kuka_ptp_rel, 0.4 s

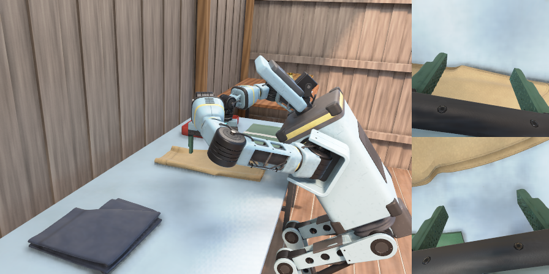R joints 148 35 -108 99 -74 82 -41, 544 -167 39, 0 0 -100, 98 21 0, 97. L joints 146 44 -88 103 107 -101 -29, 511 218 130, -1 0 -100, 100 0 -1, 89. Torso joints 232. Base. Camera 68 1356 636, 33 -88 -34, -93 -37 4

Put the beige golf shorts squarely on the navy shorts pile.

R: PTP_REL {A1 1.04, A2 -1.33, A3 0.79, A4 1.07, A5 1.12, A6 0.48, A7 5.16}
R: GRIP(87.8)
L: PTP_REL {A1 -2.71, A2 -5.39, A3 -1.21, A4 1.60, A5 -1.82, A6 4.12, A7 5.69}
L: GRIP(85.7)
SET_torso({t1 1.0})
